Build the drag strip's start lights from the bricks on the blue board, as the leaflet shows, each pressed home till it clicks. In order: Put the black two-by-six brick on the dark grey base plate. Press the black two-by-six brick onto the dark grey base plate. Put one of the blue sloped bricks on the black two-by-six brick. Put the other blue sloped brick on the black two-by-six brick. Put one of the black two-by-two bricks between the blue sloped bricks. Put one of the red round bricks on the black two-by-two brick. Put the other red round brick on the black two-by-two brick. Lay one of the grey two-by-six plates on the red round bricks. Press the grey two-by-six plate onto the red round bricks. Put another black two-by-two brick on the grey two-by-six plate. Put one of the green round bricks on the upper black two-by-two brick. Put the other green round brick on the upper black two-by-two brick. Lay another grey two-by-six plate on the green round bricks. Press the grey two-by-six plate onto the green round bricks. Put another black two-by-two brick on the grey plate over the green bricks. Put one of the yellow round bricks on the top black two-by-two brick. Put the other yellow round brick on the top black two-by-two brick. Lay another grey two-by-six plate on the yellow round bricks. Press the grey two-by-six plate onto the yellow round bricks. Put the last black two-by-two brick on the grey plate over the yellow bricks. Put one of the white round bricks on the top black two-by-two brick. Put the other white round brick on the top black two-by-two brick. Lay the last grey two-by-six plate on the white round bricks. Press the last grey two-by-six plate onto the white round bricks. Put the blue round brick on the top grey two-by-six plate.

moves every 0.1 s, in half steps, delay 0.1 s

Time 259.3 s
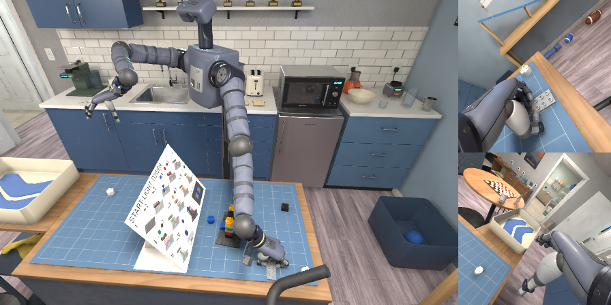C535 R364613475479598497403479489096t515488623i521606624m504606625r487607622l472604602e368561553 L538705359500600500401500513015t517475607i517433608m506456571r490460563l479461557e512628439

Li503515493m500500497l500500498
Lt501485494m500500497r500500497l500500498
L500500500
L500490500m500500497r500499497l500499498
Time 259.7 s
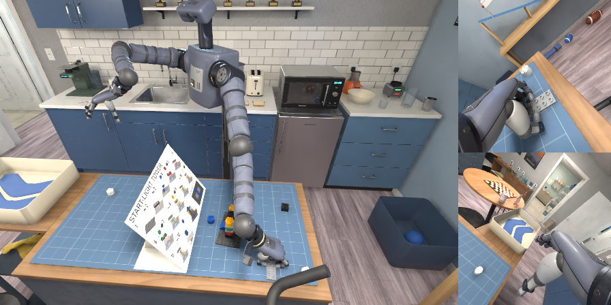C535 R364613475479598497403478489096t515488623i521606624m504606625r487607622l472604602e368561553 L538704359500600500401500513015t517475607i518434608m506456567r490460560l479460554e512628439

L500474500500502500500
L500458503500518500500m500500497l500499498
L498450507500534500500m500499498r499499499
L498452510498554501500
